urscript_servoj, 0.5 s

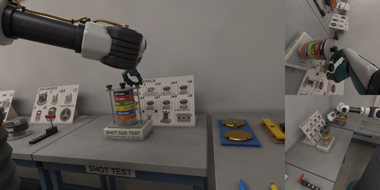R joints 8 71 97 78 -52 -58, 504 -537 276, 43 -36 -83, 64 77 -1, 40, tips 15 19 125, 24 74 125, 6 74 126, -10 40 66, -21 39 59. Torso joints 446. Base. Camera -421 -513 367, 98 -5 -17, -7 -99 -11
servoj([0.1362, 1.2331, 1.6858, 1.3671, -0.9120, -1.0119])
rq_move(149)
set_thumb([0.015, 0.019, 0.125])
set_index([0.024, 0.074, 0.125])
set_middle([0.006, 0.074, 0.126])
set_ring([-0.010, 0.040, 0.066])
set_little([-0.021, 0.039, 0.059])
set_torso([0.446])
set_base([0.000, 0.000, 0.0000])

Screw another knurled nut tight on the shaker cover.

servoj([0.6733, 0.9941, 1.1315, 1.5865, -1.6215, -1.9288])
rq_move(209)
set_thumb([0.015, 0.031, 0.125])
set_index([0.024, 0.063, 0.126])
set_middle([0.006, 0.062, 0.126])
set_little([-0.021, 0.039, 0.060])
